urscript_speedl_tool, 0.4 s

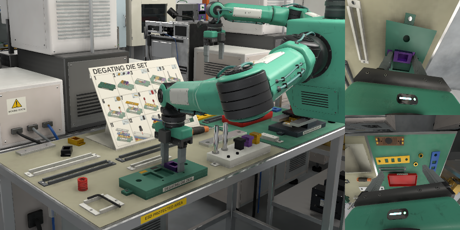R 188 278 1963, 1 100 -1, 60 0 80, 110. L 7 484 1205, 0 100 0, 69 0 -72, 56. Base. Camera 522, 0 27 96, 100 -1 0

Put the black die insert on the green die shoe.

speedl(in_tool([-0.001, 0.000, -0.001, 0.00, 0.00, 0.00]), a=5) # right
rq_move(0) # right
speedl(in_tool([-0.003, -0.009, -0.053, 0.00, 0.00, 0.02]), a=5) # left
rq_move(112) # left
set_base([0.000, 0.000, 0.000])
